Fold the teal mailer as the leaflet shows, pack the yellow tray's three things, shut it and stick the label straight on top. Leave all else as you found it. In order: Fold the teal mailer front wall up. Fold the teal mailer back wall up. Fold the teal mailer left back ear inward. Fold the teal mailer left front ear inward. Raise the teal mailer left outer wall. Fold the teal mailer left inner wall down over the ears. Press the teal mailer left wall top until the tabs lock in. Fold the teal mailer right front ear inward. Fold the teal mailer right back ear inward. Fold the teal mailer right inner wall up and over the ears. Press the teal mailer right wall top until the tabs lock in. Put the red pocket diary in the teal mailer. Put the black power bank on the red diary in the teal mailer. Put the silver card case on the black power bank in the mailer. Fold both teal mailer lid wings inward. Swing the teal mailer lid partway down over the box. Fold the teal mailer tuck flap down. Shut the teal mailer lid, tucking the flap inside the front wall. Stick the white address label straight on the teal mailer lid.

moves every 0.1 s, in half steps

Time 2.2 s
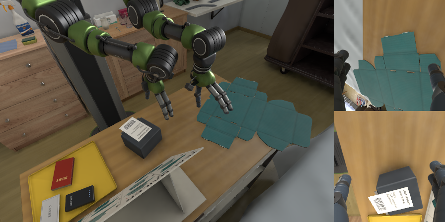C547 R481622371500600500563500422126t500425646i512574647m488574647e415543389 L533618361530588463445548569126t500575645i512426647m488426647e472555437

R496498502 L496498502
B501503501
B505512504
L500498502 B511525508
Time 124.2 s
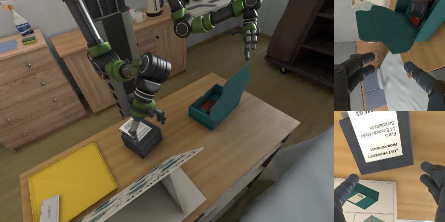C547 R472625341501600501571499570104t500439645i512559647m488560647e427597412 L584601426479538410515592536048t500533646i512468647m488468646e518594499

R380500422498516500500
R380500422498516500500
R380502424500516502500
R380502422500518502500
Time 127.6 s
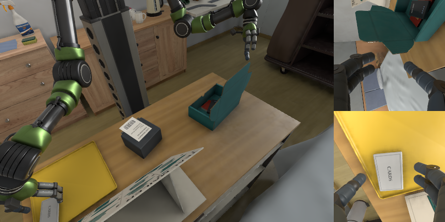C547 R391641287500600500592500538078t500453646i512548647m488548647e407585381 L584601426479538410515592536048t500533646i512468647m488468646e518594499

R502506502t500505500i500495500m500495500
R502506502i500495500m500495500
R502506502t500505500
R500506502t500512499i500491500m500491500
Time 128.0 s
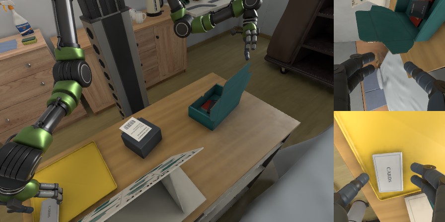C547 R391642287500600500592500538069t500457646i512543647m488543647e407585381 L584601426479538410515592536048t500533646i512468647m488468646e518594499

R500506502t500499500i500499500m500499500
R500510502t500497500
R500518502
R500530502
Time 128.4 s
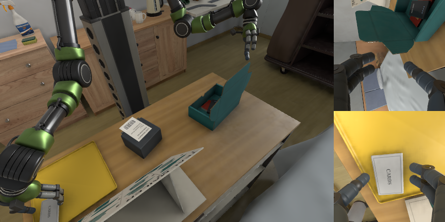C547 R391645287500600500592500538067t500458645i512541647m488542647e407585381 L584601426479538410515592536048t500533646i512468647m488468646e518594499

R500536502
R500528504
hold
R500504502
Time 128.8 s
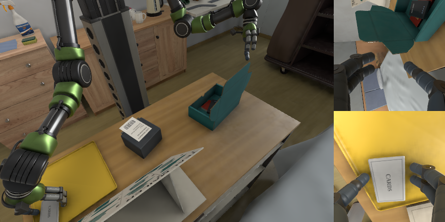C547 R391649287500600500592500538067t500457645i512541647m488542647e407585380 L584601426479538410515592536048t500533646i512468647m488468646e518594499

hold
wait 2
Rt500505500i500495500m500495500
hold
Rt500505500i500495500m500495500
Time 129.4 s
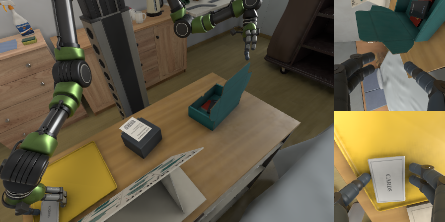C547 R391650287500600500592500538064t500459645i512540647m488540647e407585380 L584601426479538410515592536048t500533646i512468647m488468646e518594499

Rt500505500i500495500m500495500
Rt500505500i500495500m500495500
Rt500505500i500495500m500495500
Rt500503500i500498500m500498500
Rt500509498i500493499m500494499
Rt500515497i500489498m500489498
